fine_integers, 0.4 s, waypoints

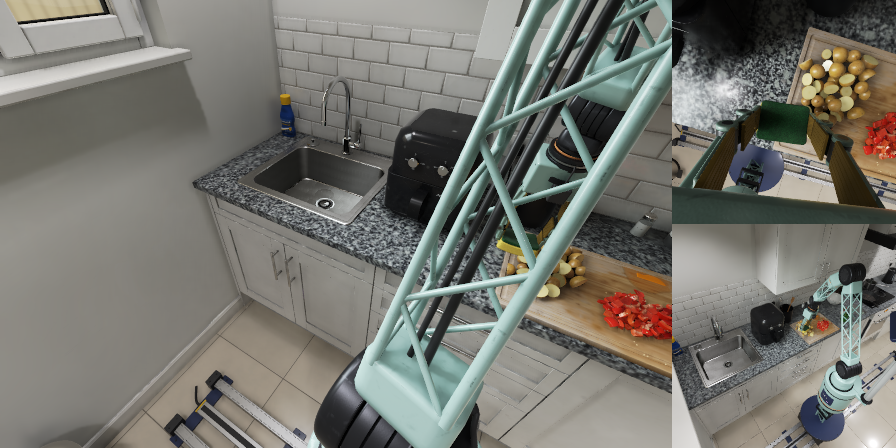R -72 -605 1072, 4 -14 -99, -99 -16 -2, 79. Base. Camera 24 138 1605, 40 -65 -65, -85 -53 0
-7172,-60459,107152,23256,-19873,1867,7921,0,0,0

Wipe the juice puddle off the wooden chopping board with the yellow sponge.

-16032,-65950,106803,23000,-19795,1670,7812,-26,-1,0
